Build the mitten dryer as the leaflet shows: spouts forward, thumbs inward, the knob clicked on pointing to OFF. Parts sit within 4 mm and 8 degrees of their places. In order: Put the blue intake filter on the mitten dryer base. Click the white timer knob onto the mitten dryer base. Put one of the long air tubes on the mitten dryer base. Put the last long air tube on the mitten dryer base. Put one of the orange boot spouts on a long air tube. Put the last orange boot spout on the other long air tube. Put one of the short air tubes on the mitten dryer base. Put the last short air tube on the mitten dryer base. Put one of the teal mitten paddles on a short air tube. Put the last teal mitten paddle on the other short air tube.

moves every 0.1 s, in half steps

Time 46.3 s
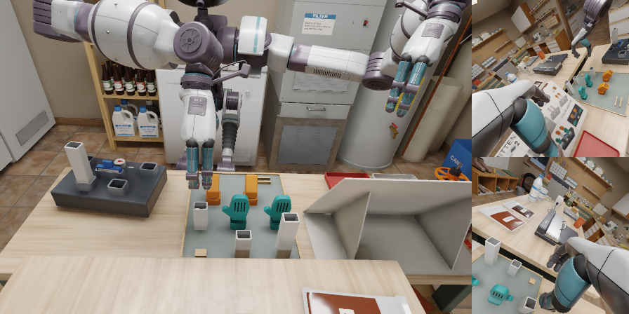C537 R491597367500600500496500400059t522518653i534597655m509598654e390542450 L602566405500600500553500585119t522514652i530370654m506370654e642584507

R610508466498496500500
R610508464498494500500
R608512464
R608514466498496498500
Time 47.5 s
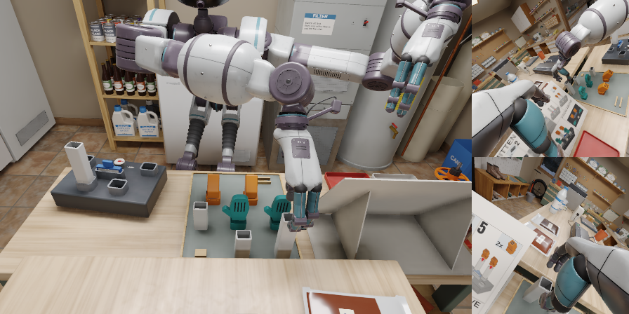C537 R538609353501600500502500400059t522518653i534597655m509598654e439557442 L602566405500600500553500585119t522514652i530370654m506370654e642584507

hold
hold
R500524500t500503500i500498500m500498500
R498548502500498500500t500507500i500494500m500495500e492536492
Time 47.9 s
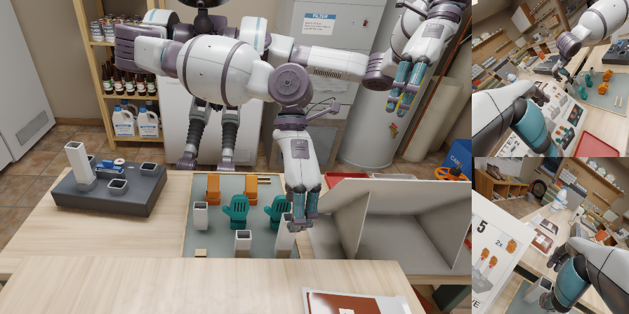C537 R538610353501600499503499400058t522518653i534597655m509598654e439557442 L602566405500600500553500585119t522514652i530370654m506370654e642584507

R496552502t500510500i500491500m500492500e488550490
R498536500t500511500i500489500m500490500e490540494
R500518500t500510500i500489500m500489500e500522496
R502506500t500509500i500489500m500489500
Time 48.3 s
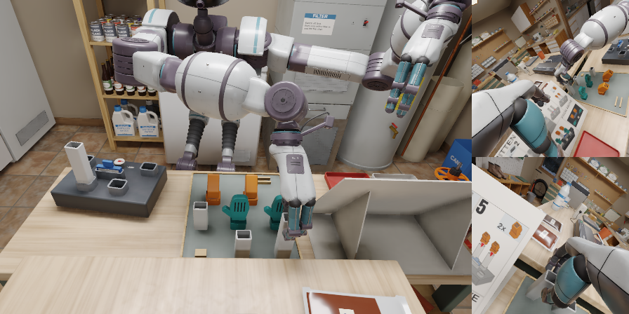C537 R537618353501600500503500400034t522531653i534585655m509587654e437565441 L602566405500600500553500585119t522514652i530370654m506370654e642584507

Rt499509500i500493500m500489500
Rt499503500i500494500m500495500
Rt500503499i499495499m500498499
Rt502516495i499490497m499493497
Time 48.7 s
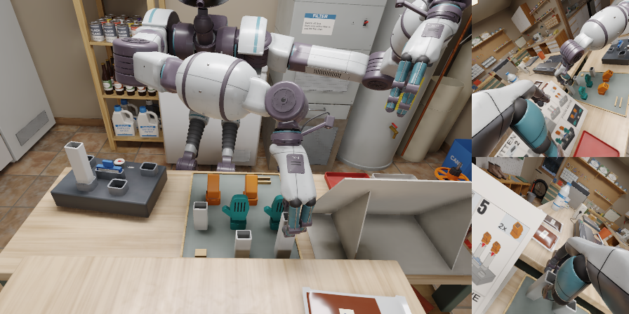C537 R537618353501600499503499400025t521534654i534578655m509579655e437565441 L602566405500600500553500585119t522514652i530370654m506370654e642584508

Rt503528491i498486495m499488495
R500494502t503527491
R500480502t503527491i498485495m499487495
R498456500
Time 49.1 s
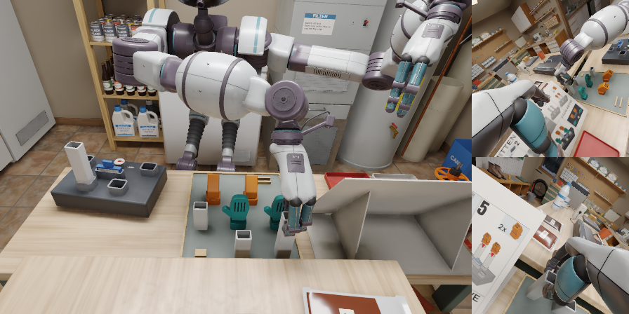C537 R537617353501600499503499400022t521536653i534577655m509579654e437565441 L602566405500600500553500585119t522514652i530370654m506370654e642584508

R496430500t503526492
R486410504t503525492i497486495m499488495
R472396510500502500500t503524493i497486496
R450400518t503523493i498487496m499489496
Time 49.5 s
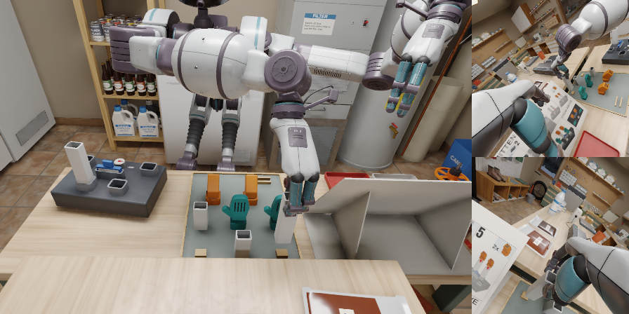C537 R535600354501600499503499400022t521535653i533577655m509578654e435556442 L602566405500600500553500585119t522514652i530370654m506370654e642584508

R428414522500504500500
R410436528502504500500
R398458532502504502500t502522494m500490496
R390478536502504502500t502521494i498488496
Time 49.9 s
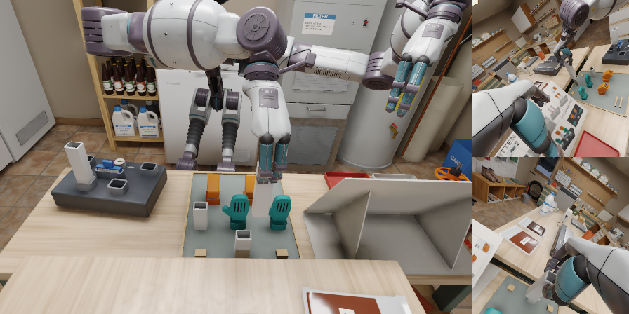C537 R518586360501600499500499400022t521535653i534577655m509578655e418548444 L602566405500600500553500585119t522514652i530370654m506370654e642584508

R388492538502506500500
R386500540502506500500
R388502540504504500500m499491496
R388504538504504502500t503521494
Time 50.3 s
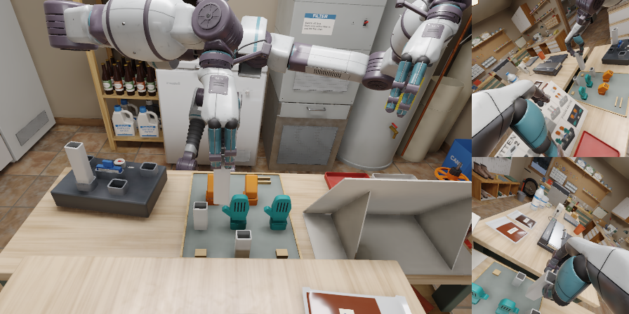C537 R495585368501600498497498400022t521535653i534577655m510578654e394547448 L602566405500600500553500585119t522514652i530370654m506370654e642584508

R388504538504506500500
R388506538502506500500
R386506538502504500500
R386506540502504502500
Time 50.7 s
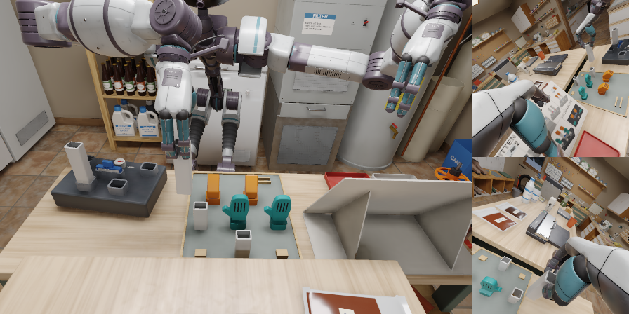C537 R473586375501600498494499400022t522535653i534577655m509578654e372548455 L602566405500600500553500585119t522514652i530370654m506370654e642584508

R386504540504506502500
R388506538
R388508538502504500500
R388512538502504500500
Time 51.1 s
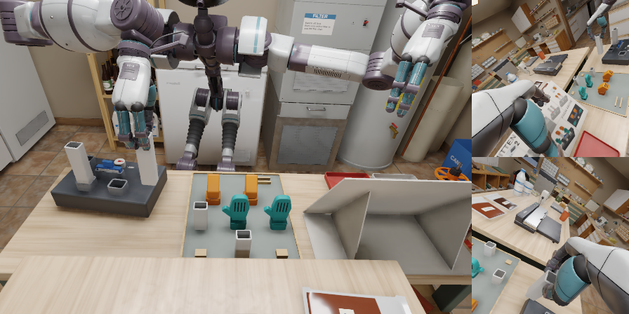C537 R450587383500600499491499400022t522535653i534577655m509578654e353551466 L602566405500600500553500585119t522514652i530370654m506370654e642584508

R390516538502506500500e418516566
R404524532e428518562
R424532526502504500500e444522550
R450532518e464522532
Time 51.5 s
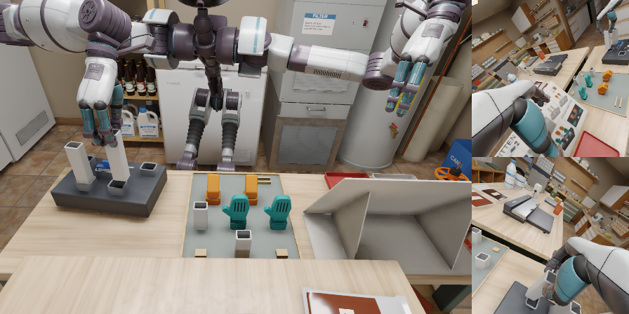C537 R431591389501600499487499401022t522535653i534577655m509578654e338555478 L602566405500600500553500585119t522514652i530370654m506370654e642584507

R476528508e480512518
R494520502
R500512500
R500506500
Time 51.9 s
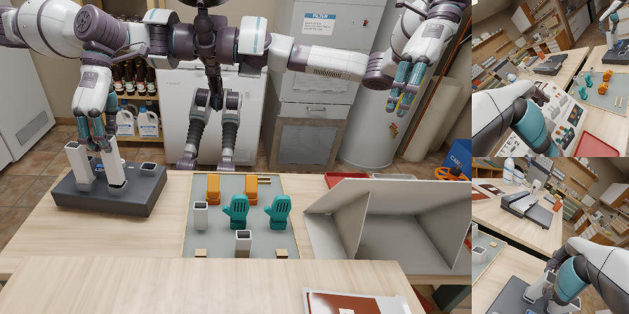C537 R428596391501600500487500401022t522535653i534577655m509578654e335557481 L602566405500600500553500585119t522514652i530370654m506370654e642584508

R500504500
hold
hold
R500500500
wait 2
R500500500500502500500
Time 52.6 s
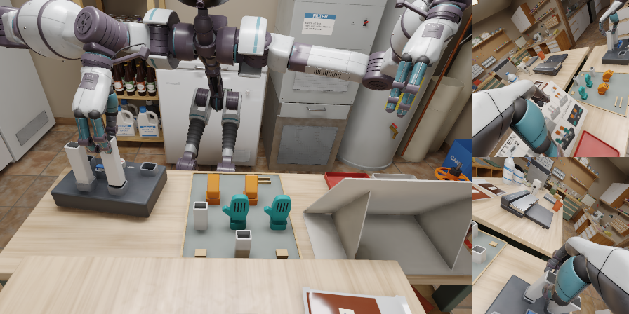C537 R428596391501600500487500401022t522535653i534577655m509578654e335558481 L602566405500600500553500585119t522514652i530370654m506370654e642584508

R498502502500504500500
R500504502
R500508500
R500512500
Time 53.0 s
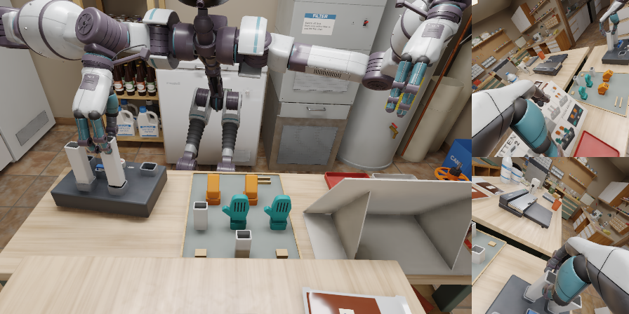C537 R427597391501600500485500401022t522535653i534577655m509578654e335558480 L602566405500600500553500585119t522514652i530370654m506370654e642584508

R500516500
R500522500
R500526500
R500526500
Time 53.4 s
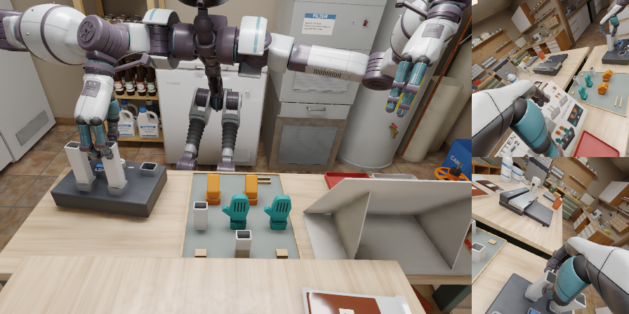C537 R427601391501600500485500401022t522535653i534577655m509578654e335560480 L602566405500600500553500585119t522514652i530370654m506370654e642584508

R500520500
R500512500
R500506500
hold
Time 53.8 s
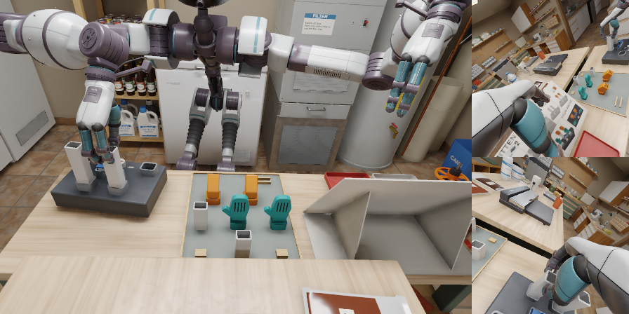C537 R427604391501600500485500401022t522535653i534577655m509578654e335561480 L602566405500600500553500585119t522514652i530370654m506370654e642584507

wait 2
R500504500t502511497i499494498m500495498
Rt501500500i500500501m500499500
Rt500499500i500501500m500501500
R500502500
Rt500500499i500501499m500501500
R500496500t500499500i500501500m500501500
